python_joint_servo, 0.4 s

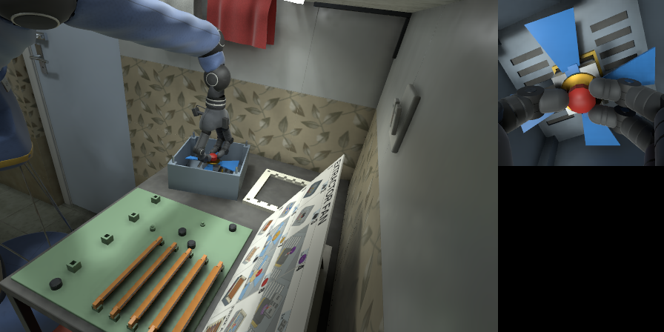R joints -21 117 16 109 -74 22 105, 610 -619 73, -1 1 -100, 96 27 0, 19, tips 0 -23 159, 15 17 160, -15 19 160. Torso joints 532. Base. Camera 142 -1279 521, 60 62 -50, 76 -65 11
arm.servo_j([-0.371, 2.049, 0.278, 1.899, -1.297, 0.380, 1.828])
arm.gripper.move(0.019)
arm.move_thumb(0.000, -0.023, 0.159)
arm.move_index(0.015, 0.017, 0.160)
arm.move_middle(-0.015, 0.019, 0.160)
torso.move(0.532)
base.move(0.000, 0.000, 0.000)

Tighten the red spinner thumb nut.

arm.servo_j([-0.378, 2.058, 0.276, 1.896, -1.291, 0.383, 2.483])
arm.gripper.move(0.004)
arm.move_thumb(0.000, -0.014, 0.154)
arm.move_index(0.015, 0.010, 0.156)
arm.move_middle(-0.015, 0.010, 0.156)
torso.move(0.533)
